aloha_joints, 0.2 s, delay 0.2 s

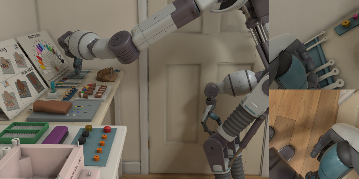R joints -9 13 -16 108 3 -75 8, 166 -155 446, -62 -13 -77, 75 17 -63, 37, tips 21 29 153, 30 87 155, 6 87 154. L joints 74 30 -39 60 77 -63 -49, 903 241 800, 5 -6 -100, -57 82 -8, 0, tips 24 -44 133, 27 -73 135, 9 -54 93. Torso joints 464. Base. Camera -383 1488 1204, 55 -79 -28, -82 -57 -2
[1.298, 0.532, -0.689, 1.054, 1.344, -1.098, -0.850, 0.00, 0.024, -0.044, 0.133, 0.027, -0.073, 0.135, 0.009, -0.054, 0.093, -0.152, 0.229, -0.287, 1.889, 0.045, -1.304, 0.135, 0.31, 0.021, 0.029, 0.153, 0.030, 0.087, 0.155, 0.006, 0.087, 0.154, 0.464, 0.000, 0.000, 0.000]

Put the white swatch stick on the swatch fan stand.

[1.295, 0.527, -0.688, 1.045, 1.344, -1.093, -0.857, 0.00, 0.024, -0.043, 0.133, 0.027, -0.074, 0.135, 0.008, -0.054, 0.093, -0.151, 0.229, -0.287, 1.889, 0.045, -1.304, 0.135, 0.31, 0.022, 0.029, 0.153, 0.030, 0.087, 0.154, 0.006, 0.087, 0.154, 0.464, 0.000, 0.000, 0.000]
